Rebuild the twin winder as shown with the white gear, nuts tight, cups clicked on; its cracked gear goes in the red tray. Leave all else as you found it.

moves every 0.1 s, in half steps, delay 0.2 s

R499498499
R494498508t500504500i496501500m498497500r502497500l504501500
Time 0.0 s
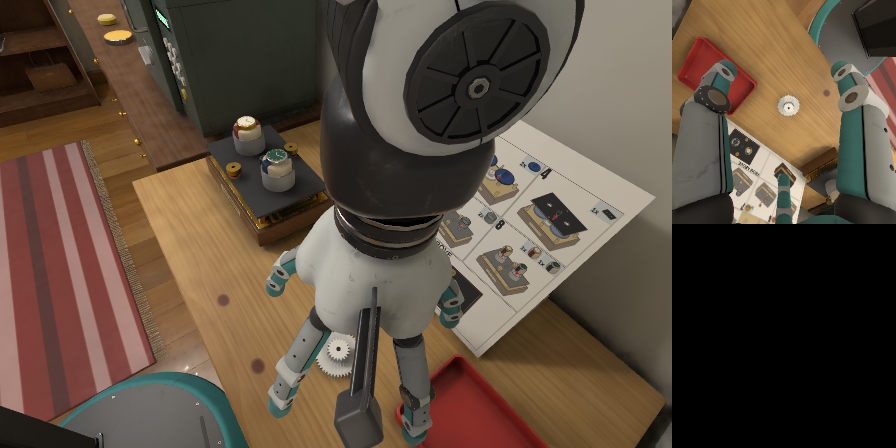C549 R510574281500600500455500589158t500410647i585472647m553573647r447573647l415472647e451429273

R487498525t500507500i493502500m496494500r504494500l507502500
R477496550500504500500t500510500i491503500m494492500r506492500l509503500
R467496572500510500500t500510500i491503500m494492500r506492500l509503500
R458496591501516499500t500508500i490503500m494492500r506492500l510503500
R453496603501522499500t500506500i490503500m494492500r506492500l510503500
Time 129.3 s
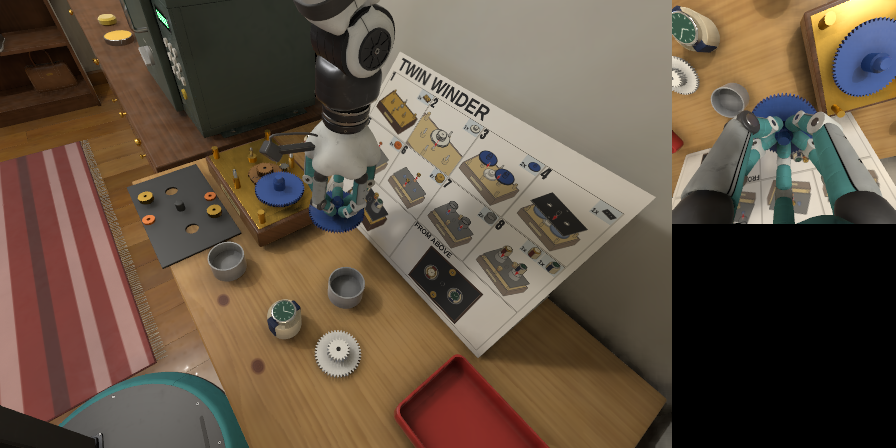C549 R508603344500600500561500580016t500484646i516495646m510513646r491512647l485495647e461456310

R499548499
R499522499
R499506499
hold
hold
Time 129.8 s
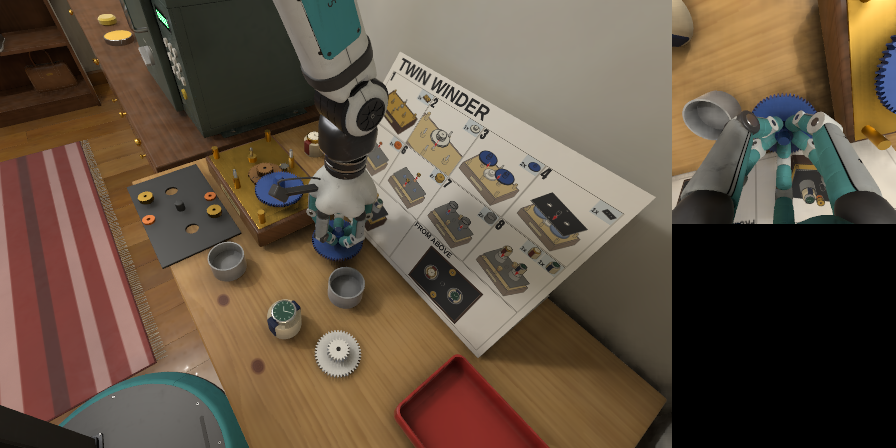C549 R508615343500600500561500580016t500484646i516495646m510513646r491512647l485495647e465465312

R497508497
R497520497
R500524497
R500520497t500507496i490501495m494494495r505493495l510502495
R500510497t500502499i496500499m498498499r502497499l503501499
R499502499t500499500i501500500m501500500r500501500l499500500
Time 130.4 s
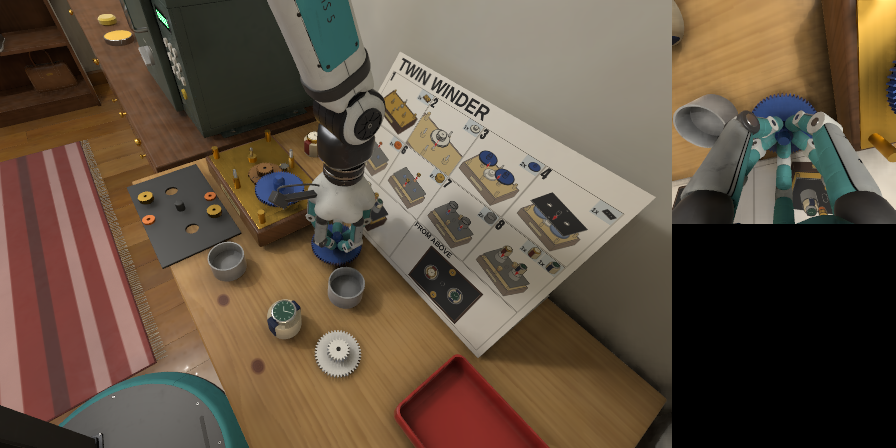C549 R508620343500600500561500580016t500484646i516495646m510513646r491512647l485495647e466469313

Rm501500500
Ri501500499m500501499r500501499
Rt500499499m500501499r499501499l499500499
Rt500497500i503499500m501502500r498502500l497499500
Rt500493500i506498500m504506500r495506500l492497500
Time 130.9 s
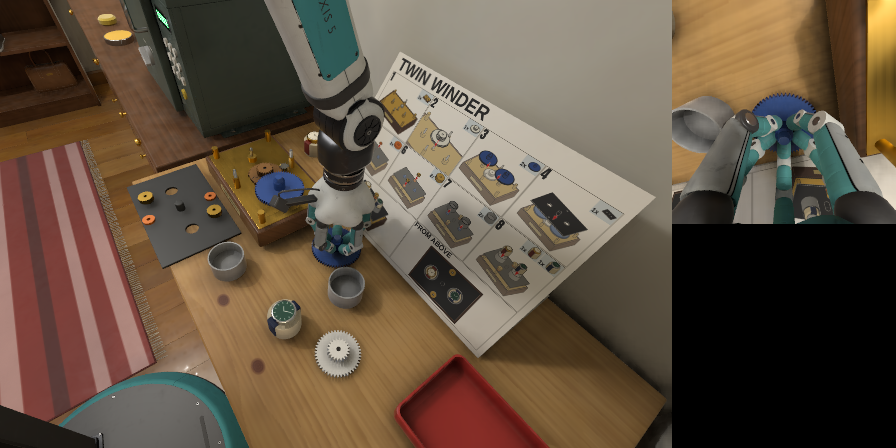C549 R508621343500600500561500580020t500482646i518495646m511515646r490514646l483495647e466470313

Rt500493500i506497500r495507500
Rt500495500l495498500
Rm501502501
Ri501500500
hold
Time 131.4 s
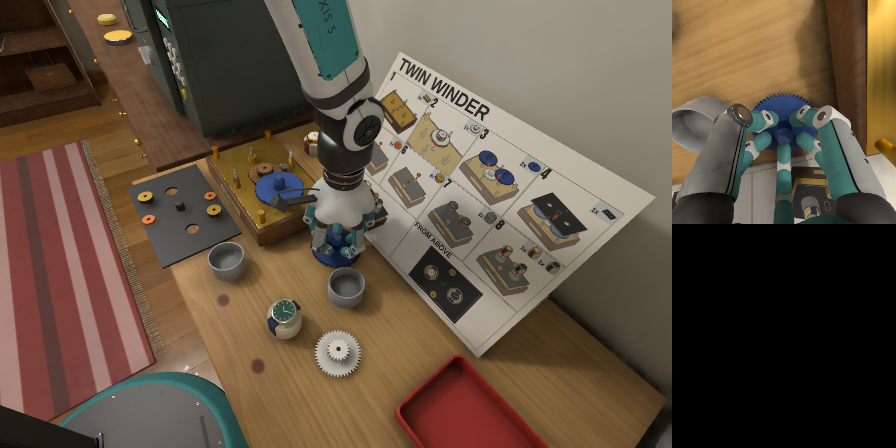C549 R508621343500600500561500580035t500474646i524492646m515520646r485521646l476492647e466469313

hold
R500472497
R499442499t500501500i499500500m499499500r501499500l502500500
R491416505i498501499m498497499r502498499l503501499
R477406513t500505498i493502497m495493497r504494497l508502497
R460410530t500499500i501500500m500499500r500501500l501500500
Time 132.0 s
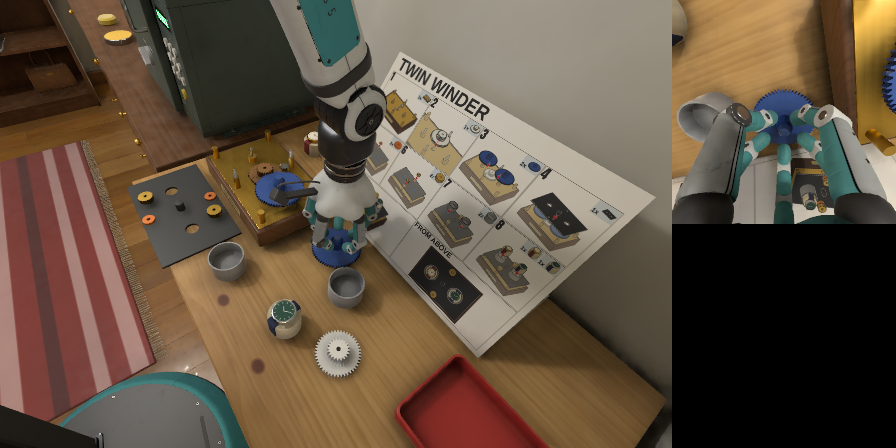C549 R507610344500600500561500579034t500475646i524492646m514520647r485520646l476492647e463461312

R439426546t500502499i497501499m498497499r502498499l503501499
R424450559t500499502i502499502m502503502r499502502l497499502
R417470563t500501500i499500500m500500499r500499500l501501500
R420486560t500504499i495502498m497496498r503495498l505502498
R430498551t500500501i501500500m501502500r499500500l498500500
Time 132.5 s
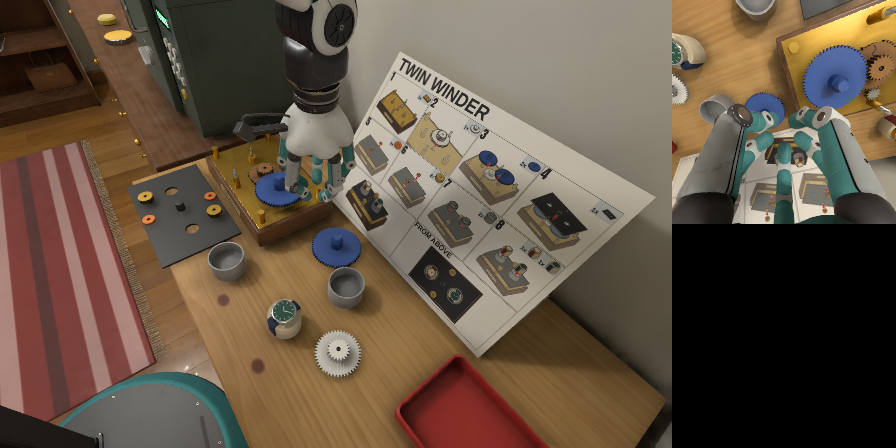C549 R491594357501600500561500579030t500476646i522493646m513517646r486519646l479493646e449447315

R456510534t500499501i503499501r499502501
R478518517i504499502m503504502r498503502
R491514505t500499500l498499501
hold
hold
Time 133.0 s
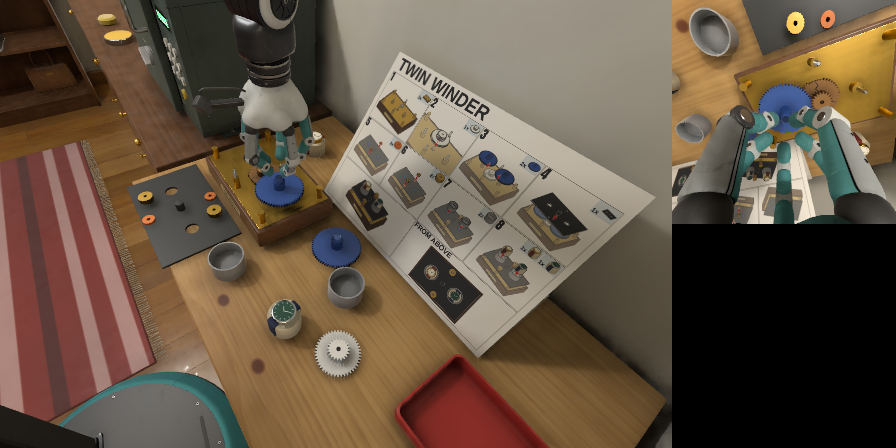C549 R480596366500600500561500579031t500476647i523493646m514519646r486519646l478493646e444449321

hold
hold
R500510497
R499522496
R497532497
R499536499
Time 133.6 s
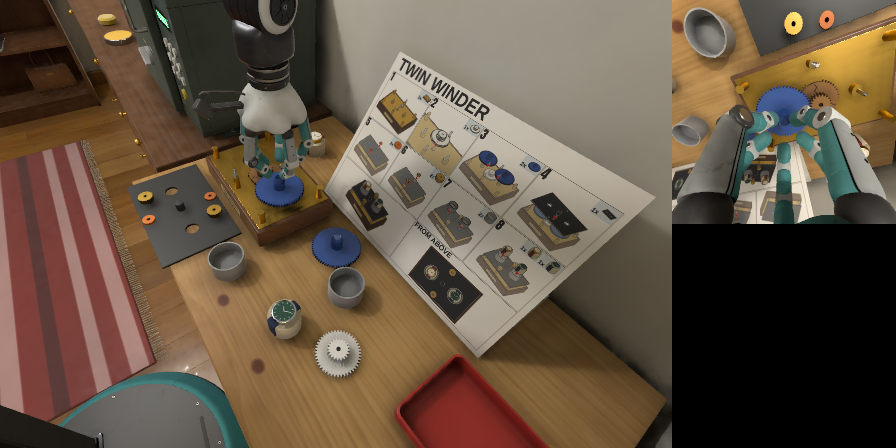C549 R480599366500600500561500580032t500476647i523493647m514519647r486519647l477493647e445450322

R499532499
R500522497t500502500i498500500m499498500r501499500l502500500
R499510496t500505500i495501500m497496500r503496500l505502500
R499502496t500505500m497496500
Rt500505500i495502500m497496500r503496500l505502500
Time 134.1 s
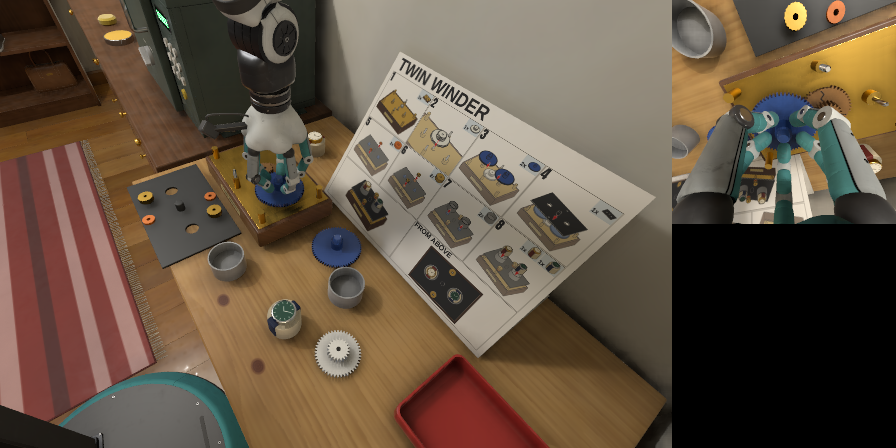C549 R480606366500600500561500580030t500477647i522493647m514519647r486519647l478493647e447456325

Rt500505500i495502500m497496500r503496500l505502500
Rt500505500i495502500m497496500r503496500l505501500
Ri494502500m499499500r503495500l503501500
Rt500503499i496501498m497496498r502497498l504501498
R499500499t500506496i492502495m494492495r505493495l509503495
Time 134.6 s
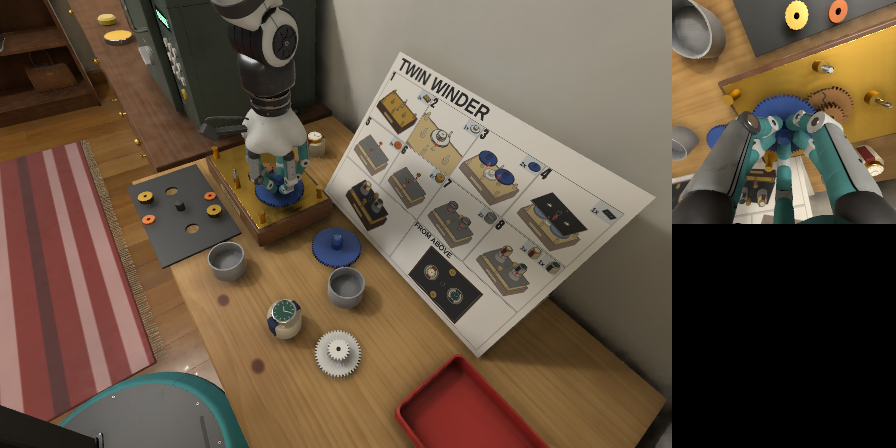C549 R480606366500600500561500580018t500484648i516495648m511514648r490514648l483495648e447456325

Rt500509494i488504492m491489492r508490492l513504492
Ri487504492m492489492r508489492l513504492
R500496497
R500484497i488503493r507490493
R500470497
R497456497
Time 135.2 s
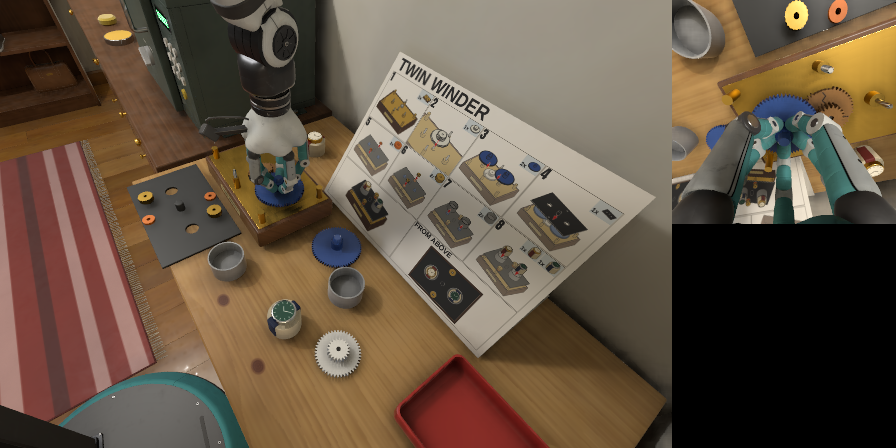C549 R480606366500600500561500580016t500485646i515495647m510513647r490513646l485495646e447455324

R499450493
R503448470
R506450441
R509458414
R510472397
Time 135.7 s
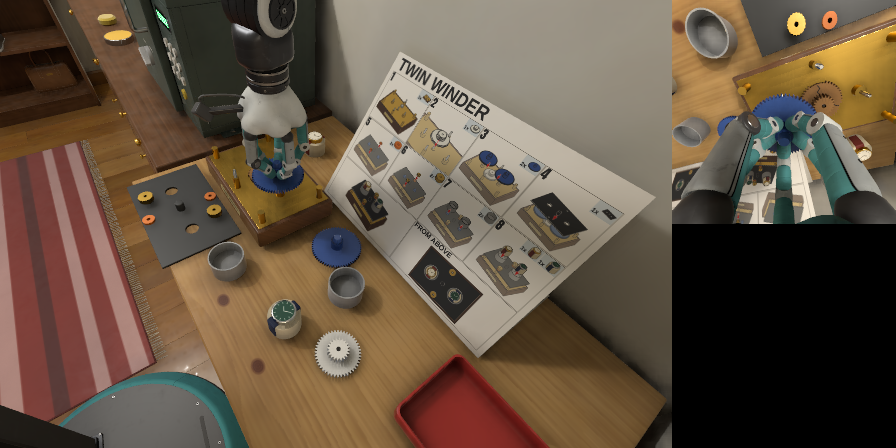C549 R480595362500600500561500580016t500485646i515495647m510513646r490513646l485495646e444445317

R512490390
R512508393
R509542411
R507574435
R502592463
